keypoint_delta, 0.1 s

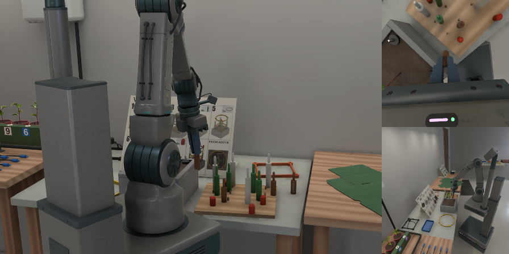R 5 437 1453, 13 99 10, 57 1 -82, 7. Base. Camera 1367, -1 24 97, 100 3 0

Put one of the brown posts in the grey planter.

R448466478504500492497500502 B500500500
